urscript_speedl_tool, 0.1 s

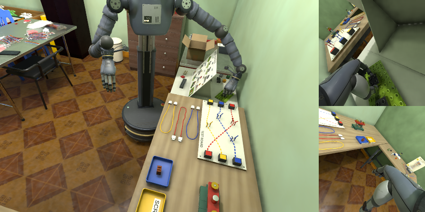R -225 584 821, 0 100 0, 18 0 -98, 96, tips 15 -12 123, 21 106 124, 4 106 125, -13 107 122, -28 104 102. L 578 819 1087, 3 100 6, 65 -7 76, 14, tips 15 -26 124, 16 -66 125, 7 -45 62, -10 -43 56, -22 -42 51. Base. Camera 845, 4 67 74, 100 -7 0

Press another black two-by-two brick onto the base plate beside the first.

speedl(in_tool([0.000, 0.000, 0.000, 0.00, 0.00, 0.00]), a=5) # right
rq_move(0) # right
set_thumb([0.000, 0.000, 0.000]) # right
set_index([0.000, 0.000, 0.000]) # right
set_middle([0.000, 0.000, 0.000]) # right
set_ring([0.000, 0.000, 0.000]) # right
set_little([0.000, 0.000, 0.000]) # right
speedl(in_tool([0.000, 0.000, 0.000, 0.00, 0.00, 0.00]), a=5) # left
rq_move(255) # left
set_thumb([-0.010, 0.131, 0.050]) # left
set_index([-0.011, -0.130, 0.060]) # left
set_middle([0.000, 0.000, 0.000]) # left
set_ring([0.000, 0.000, 0.000]) # left
set_little([0.000, 0.000, 0.000]) # left
set_base([0.000, 0.000, 0.00])
